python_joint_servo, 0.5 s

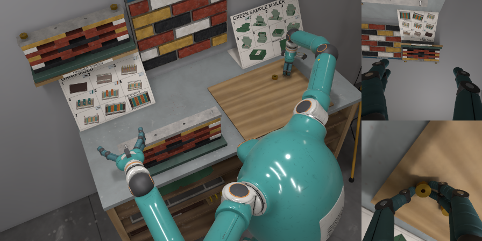R joints 66 95 -88 56 119 -68 -139, 364 -706 28, 1 0 -100, -34 94 0, 24, tips 0 -20 146, 12 21 147, -12 21 147. L joints 93 131 -61 125 -51 26 83, 433 348 460, 88 -41 -24, 42 91 0, 126, tips 0 75 145, 12 -74 147, -12 -74 147. Torso joints 476. Base. Camera -280 718 1421, 48 -44 -76, -75 -65 -10
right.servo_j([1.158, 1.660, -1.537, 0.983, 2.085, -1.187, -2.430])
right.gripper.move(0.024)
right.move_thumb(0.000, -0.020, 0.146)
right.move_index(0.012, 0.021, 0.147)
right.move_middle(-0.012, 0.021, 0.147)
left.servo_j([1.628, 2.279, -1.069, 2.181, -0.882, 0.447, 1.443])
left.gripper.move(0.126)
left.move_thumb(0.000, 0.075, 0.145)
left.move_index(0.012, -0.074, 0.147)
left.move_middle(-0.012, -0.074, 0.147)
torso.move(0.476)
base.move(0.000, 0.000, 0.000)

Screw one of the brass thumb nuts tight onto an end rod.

right.servo_j([1.204, 1.704, -1.511, 1.026, 2.045, -1.245, -2.407])
right.gripper.move(0.006)
right.move_thumb(0.000, 0.009, 0.131)
right.move_index(0.012, -0.004, 0.137)
right.move_middle(-0.012, -0.002, 0.138)
left.servo_j([1.630, 2.280, -1.072, 2.181, -0.879, 0.447, 1.440])
